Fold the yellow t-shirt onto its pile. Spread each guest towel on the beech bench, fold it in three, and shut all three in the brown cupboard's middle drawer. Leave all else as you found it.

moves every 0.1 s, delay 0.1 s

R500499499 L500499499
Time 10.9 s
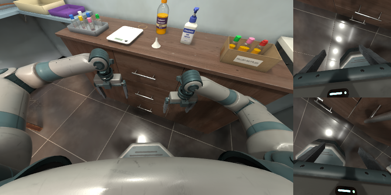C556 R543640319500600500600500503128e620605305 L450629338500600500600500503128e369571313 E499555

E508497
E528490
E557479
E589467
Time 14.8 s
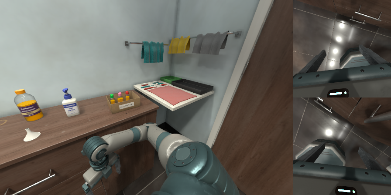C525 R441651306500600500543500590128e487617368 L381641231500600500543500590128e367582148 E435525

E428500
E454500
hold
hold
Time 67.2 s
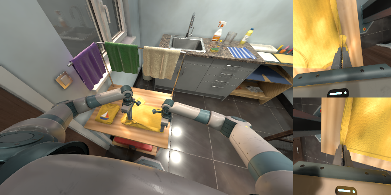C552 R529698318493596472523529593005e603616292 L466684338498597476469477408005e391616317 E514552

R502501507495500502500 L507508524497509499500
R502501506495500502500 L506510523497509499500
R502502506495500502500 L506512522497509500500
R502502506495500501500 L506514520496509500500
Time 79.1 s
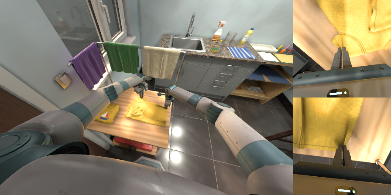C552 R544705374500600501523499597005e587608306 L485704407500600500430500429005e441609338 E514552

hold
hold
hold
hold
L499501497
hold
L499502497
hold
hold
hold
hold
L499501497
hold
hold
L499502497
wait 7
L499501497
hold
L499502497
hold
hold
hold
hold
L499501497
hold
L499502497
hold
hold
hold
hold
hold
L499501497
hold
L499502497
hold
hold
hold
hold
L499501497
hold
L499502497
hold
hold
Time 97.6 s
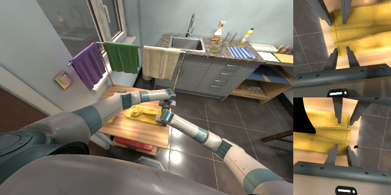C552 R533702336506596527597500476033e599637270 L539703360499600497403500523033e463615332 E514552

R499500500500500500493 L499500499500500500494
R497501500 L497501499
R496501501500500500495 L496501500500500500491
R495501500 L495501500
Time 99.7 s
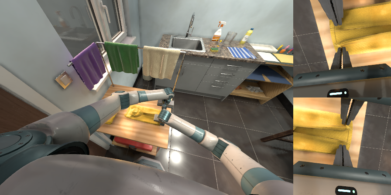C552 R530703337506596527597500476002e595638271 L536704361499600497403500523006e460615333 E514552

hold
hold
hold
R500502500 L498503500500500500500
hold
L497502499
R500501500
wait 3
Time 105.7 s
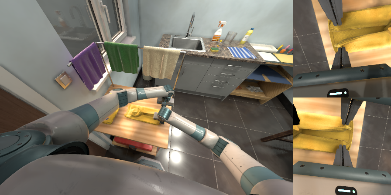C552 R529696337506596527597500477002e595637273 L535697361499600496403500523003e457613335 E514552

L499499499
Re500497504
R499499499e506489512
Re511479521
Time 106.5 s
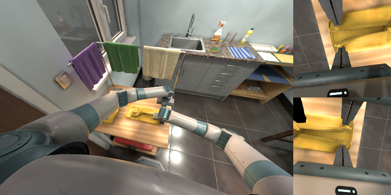C552 R529696337506596527597500477002e599629280 L535697361499600496403500523003e457613335 E514552

Re509463533
Re506462533
Re503461533
Re500461532
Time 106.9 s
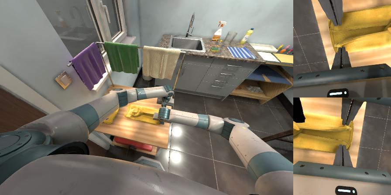C552 R529696337506596527597500477002e603618290 L535697361499600496403500523003e457613335 E514552

R499497499e498468526 L498496499501500499500
R498493499e497478518 L497492499
R495487500500500499500 L494486500
R491482500 L492481501
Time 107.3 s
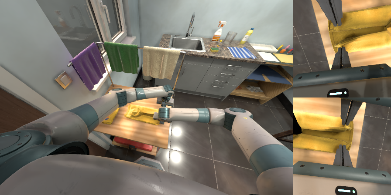C552 R528695337506596527597500477002e603607299 L534696361499600497403500523003e455613335 E514552

R488479502 L489478502
R487478502 L487478502
R485478503 L485478503
R483479503 L484478503
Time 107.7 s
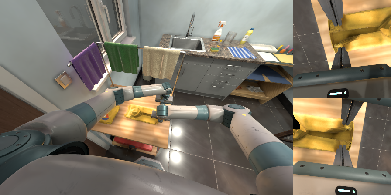C552 R525689338507596527597500477002e600605302 L530689362499600497403500523003e450611337 E514552

R481479504 L482479503
R480481504 L481480503
R479482504e483492513 L479482504
R478483504e481492513 L478483504
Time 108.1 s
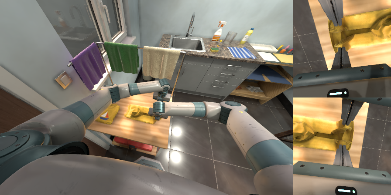C552 R518683340507596527597500477002e595603305 L525683363500600497403500523003e444608339 E514552

R477484505e480492513 L476484505
R476485505 L476484505
R475487504 L475486505
R474488505 L474487505
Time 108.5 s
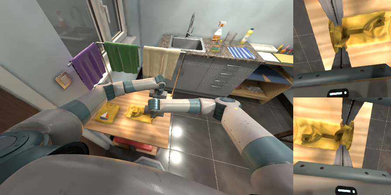C552 R511678341507596527597499477002e589601309 L517678365500600497403500523003e437606340 E514552

R473490505 L473489505
R472491505 L472490505
R471493505 L472492505
R472494506e473497508 L472494506
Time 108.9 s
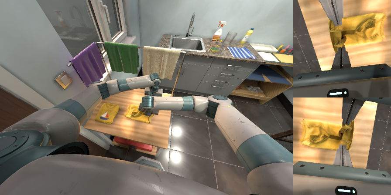C552 R503675343507596527597499477002e581601312 L509675367500600497403500524003e429604341 E514552

R472495506 L471495506
R471496506 L471497506
R472499505 L471498506
R471500505 L471500506
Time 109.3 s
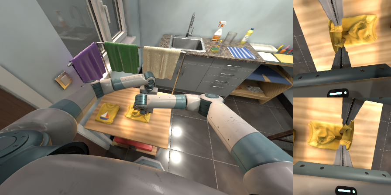C552 R495674345507596527597499477002e574600313 L501674369500600497403500524003e423603340 E514552

R471502505 L471501506
R472503505 L471503506
R473505505e471500502 L473504505
R473506505 L473506506
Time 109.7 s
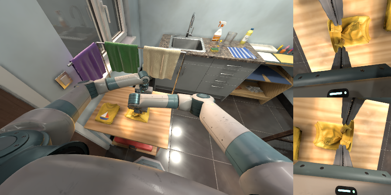C552 R485676347507596527597499477002e563601314 L491675372500600497403500523003e414602339 E514552

R474507506 L474508505
R474509505 L473509505
R475510505 L475511505
R476512504 L475512505
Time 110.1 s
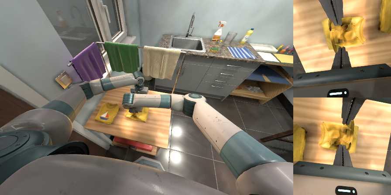C552 R477678349507596527597499477002e556601314 L483678373500600497403500523003e409601337 E514552

R477513504 L477513505
R478514504 L477514505
R479515504 L479515504
R481516504 L480516504
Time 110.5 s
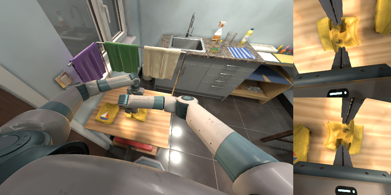C552 R469683351507596527597499477002e545604312 L475683376500600497403500523003e403602334 E514552

R482518503 L482518503
R484519503 L483519503
R485519502e477505492 L485520503
R487520502e478504492 L487520502
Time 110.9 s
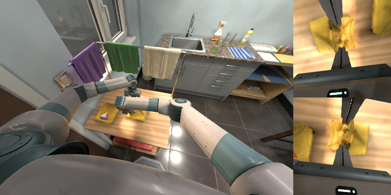C552 R464689353507596527597499477002e540605310 L470688377500600496403500523003e401603333 E514552

R491515501 L489519502
L491517501
L494512501
R500500499
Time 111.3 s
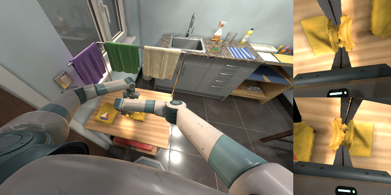C552 R461694353507596527597499477002e534607308 L466695378500600496403500523003e401606331 E514552

hold
hold
hold
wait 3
R502498498 L502499498
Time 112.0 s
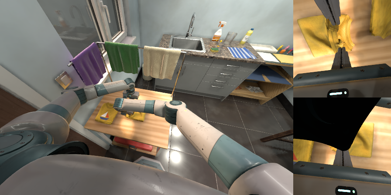C552 R461694353507596527597499477002e534607308 L466696378500600497403500523003e400606331 E514552

hold
hold
hold
hold
hold
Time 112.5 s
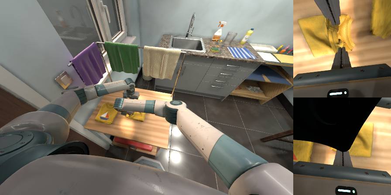C552 R461694353507596527597499477002e535607308 L466696378500600497403500523003e401606331 E514552

R501501499500500502500
R500503499500501503500 L500500499
R499506499501501506500 L500501499
R497507499502500508510 L499502499501500501510
R496507499502500509506 L498502499501500501505
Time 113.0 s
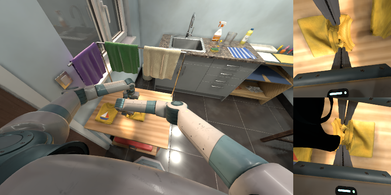C552 R461695353504596527597503476005e536608308 L466696378500600497403500523004e401606331 E514552

R495505500502500510520 L497501499501500502519
R491502501502500510500 L493499501501500504500
R488500502502500509500 L489498502501500505500
R486499502502500508500 L486498503501500505500
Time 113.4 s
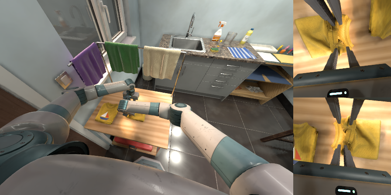C552 R459697354494595529596513476012e541611307 L464697378497600498403497523032e401606331 E514552

R485498503502500507500 L485498503501500505500
R485499503502500506500 L485499502501500505500
R485499503502500506500 L485499502501500504500
R485499502502500506500 L485499502501500504500
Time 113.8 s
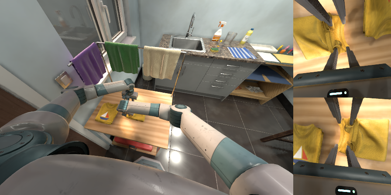C552 R453697355486594531595522477032e540613305 L459697379491600499403492523032e400605331 E514552

R486499502502500506500e496501498 L485499503501500504500
R487499502502500506500 L487499503501500504500
R489499502502500506500 L488499503501500504500
R490498502502500506500 L490497502501500503500
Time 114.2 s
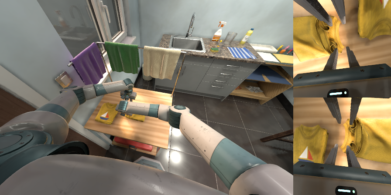C552 R449697356480592533593528477032e540613305 L455697381487599500404488523032e399604331 E514552

R492496501 L491496501501500503500
R493493501501500504500 L492493500
R494491500 L493491500501500502500
R494488500501500503500 L494488500
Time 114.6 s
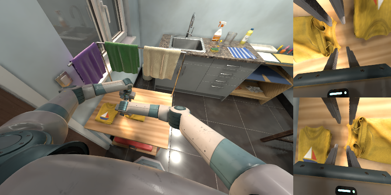C552 R446696357476591534592533477032e540614305 L452696381485599500404485523032e398603331 E514552

R495486500 L495486500501500502500
R497485500501500502500 L496485500
R498485500500500502500 L497485500
R499488499500500502500 L498488500500500501500
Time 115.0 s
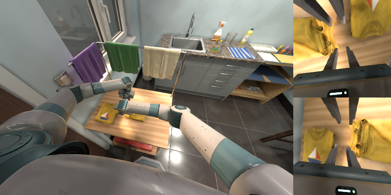C552 R445692357474590535591535478032e541613305 L450692382483599501404483523032e396601331 E514552

R499490499 L499491500
L500494499
hold
hold
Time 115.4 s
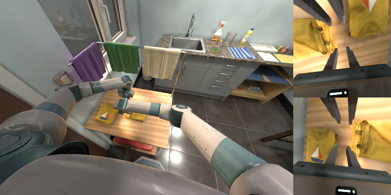C552 R444690357473590534591536478032e541613306 L450690382483598501404483523032e396601332 E514552

hold
R508496496500500499500 L501496499500499500503
R517494492500500498500e513496505 L501494498501497499507
R528490487500500495500e523493508 L502490498501494499500
R538487482499500494500 L503488497502491498505
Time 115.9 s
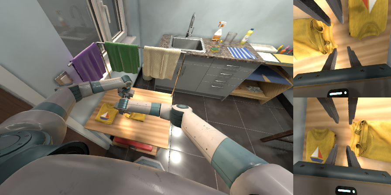C552 R447689356474590534591535478032e545612307 L450689382483599501404483521039e395600331 E514552

R546485478498500492500 L504486497502489497500
R552484476498500491500 L504485496503487496505
R554485475497500490500e537490507 L505486496503487496500
R555487474497499489500e536489507 L505488495503486496506
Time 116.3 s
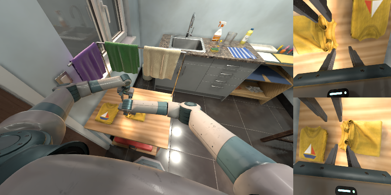C552 R461684350482592533594527477032e557610309 L451685381486599502401486509049e392599330 E514552

R554490475498497489500e535488506 L506491494502484496500
R553493476499495489500e535489504 L507494493502482496505
R551495476500492490500e534489503 L509496492501480496500
R550496477500491490500 L511497490501478497505
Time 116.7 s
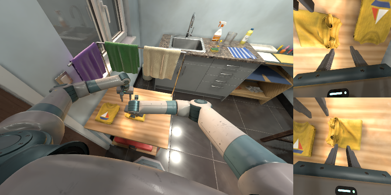C552 R477681343491594532597516480032e569607311 L453682380490599502401490491060e391600329 E514552

R549496477500490490500 L514497489500477497500
R548497478500490489500 L516497488500477497506
R547497478500489489500e529487501 L517497487500477496500
R547497478501489489500e529486501 L517498486501478496505
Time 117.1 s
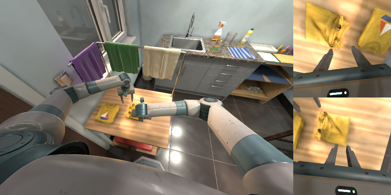C552 R491680337497595532599507489032e577604311 L456682377493600501405493470071e391602328 E514552

R548497478501489490500e530485500 L518498486501478496500
R548497479501490490500 L518498486501478497504
R549497479500490490500 L518498486500477497500
R551497479500489490503 L517499487500477498500
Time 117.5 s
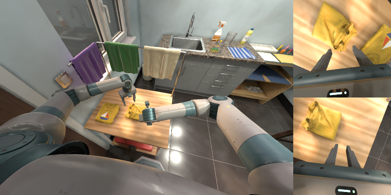C552 R505680330503594533600496502032e586600311 L461681373497600500415498448080e392605327 E514552

R553497479501488491500e537484493 L517499488501478498500
R553497479501487493500e541482491 L516500487501479499504
R554496478501487493500e543480489 L516501487500479499500
R555496478501487493500e545481486 L516502488500479500500
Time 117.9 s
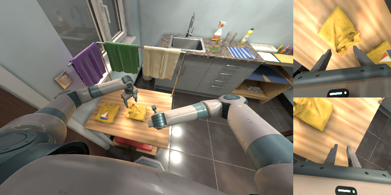C552 R521679324508593535598486514035e598596309 L466682369499600500430500429084e394608326 E514552

R556496478501486493500e546480483 L516503488500479500500
R557497478501486493504e547479480 L516504488500479500504
R558497479501486493500e549478477 L517504487500479500500
R558496479501487494503e548477474 L516504487500479500500e514510499
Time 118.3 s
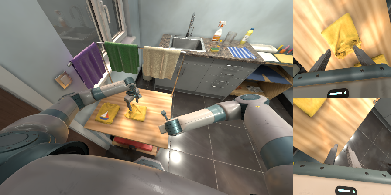C552 R539678318509592538593479529037e612590304 L471683366500600500448500414088e397612325 E514552

R554497480501488494500e548482469 L515505488500481500500
R548496482501489495500e546491462 L514504490500483500500
R538498485501492496500e539498463 L511503492501487500500
R528498489501494497500e530501468 L507502494501491500500
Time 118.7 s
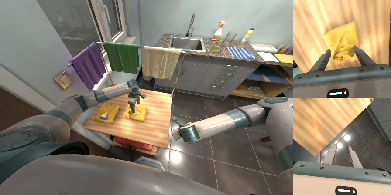C552 R556677312510591540587473541040e627584294 L476684363500600500468500405088e400615324 E514552

R516498493e518501480 L504501495500495500500
L502501497500497500500
R502499499
hold
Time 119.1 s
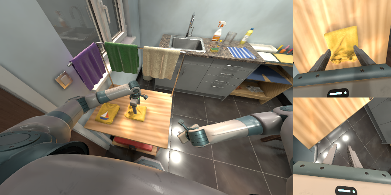C552 R563677310510591541584471545040e635585286 L478685361499600500476500403088e401617324 E514552

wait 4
L499499499
R499500500
hold
L499499499
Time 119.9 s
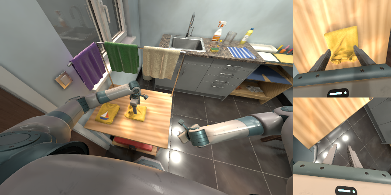C552 R563677310510591541584470545040e635585286 L478685361499600500476500403088e401617323 E514552

hold
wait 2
R494499503499498500500
R487500508498495501504 L500499499500500499500
R476500516497492502500 L499500500499500498500
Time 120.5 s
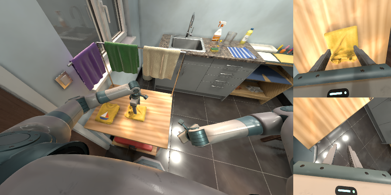C552 R562677310510591541584470546040e634585287 L477685361499600500476500403088e401617323 E514552

R468501522496490502500 L498500500499500497500
R459502528495488503500e474488531 L498500500499500497500
R455503531494486503505e470485534 L498500499499500496500
R453503532493485504500e468483534 L498500499499500496500
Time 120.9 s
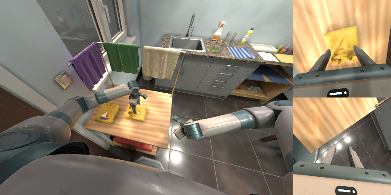C552 R554678316504592538580474555044e629583293 L477685362502600499476500403088e400617323 E514552

R452504531493484504500e468484532 L498500500499500496500
R452505531493484504500e466485531 L498501499499500496500
R452506530493484504505 L498501499499500496500
R453507530493484504500 L498502499499500496500
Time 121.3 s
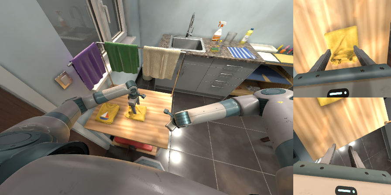C552 R539679326495595531570482569049e619578303 L477686362506600498476500403088e398617321 E514552

R454508529493484505500 L498502499500500496500
R455509529493484505500 L498503499500500496500
R456510528493484505505e458493523 L498503499499500496500
R456510527493484504500 L498503499499500496500
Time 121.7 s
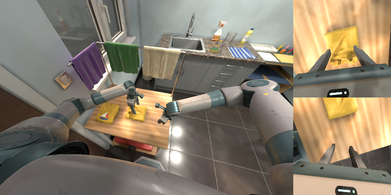C552 R525682336486597521557491581054e607575311 L476687361510599497476500403088e396617320 E514552

R456511526494484504503 L498504499499500495500
R456511526495485505500 L498505499499500495500
R457513526496486505504 L499506499499500494497
R458517525499487506500 L500510499498500492500
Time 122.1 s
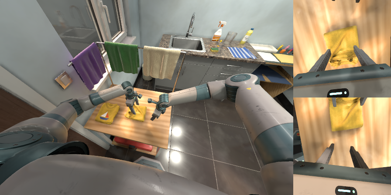C552 R511686344479597510542499591062e593574318 L475689361515599496476500403088e393617318 E514552

R459521525502488507503e464526503 L500514499498500489500
R463524522504490507500e468528500 L500517498497500489500
R467524519505492506500 L499518498498500490500
R475520514504494505500 L500514498498500492500
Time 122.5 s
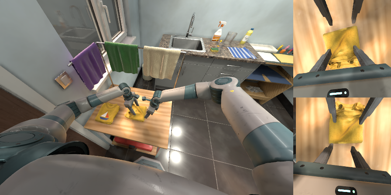C552 R498693353472596506529503596069e582581319 L475693361525597493476500403085e390618314 E514552

R483515510504495503500 L501511498499500494500
R490508505 L501506499500500496497
R496503503502499501500
hold
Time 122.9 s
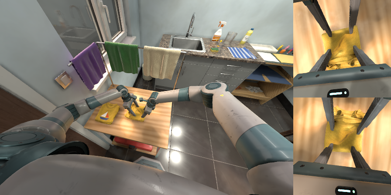C552 R491698357468594508523500597069e576587319 L475697361532594492476500403083e389620312 E514552

R500500499
hold
hold
L501499499500500500503
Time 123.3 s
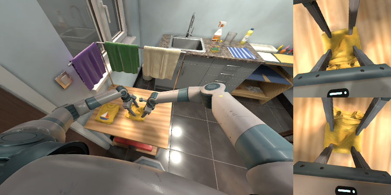C552 R490699357467594508523500597069e575588319 L475697361533594492476500403082e389620311 E514552

hold
L501499499500500500497
hold
hold
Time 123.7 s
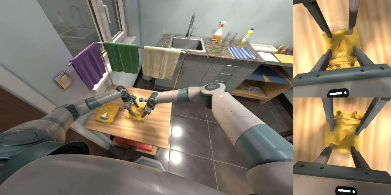C552 R490699357467594508523500597069e575588319 L475697361533594492476500403082e389620312 E514552

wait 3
L502499499500500500503
R501498498
hold
L501499498500500500497
hold
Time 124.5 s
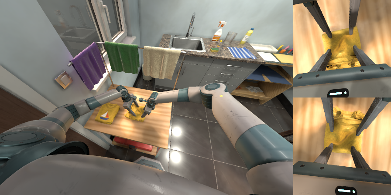C552 R490699357467594508523500597069e576588319 L476697361533594492476500403085e389620312 E514552

hold
L500498499
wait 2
R500500499
R499503499 L501499499500500500503
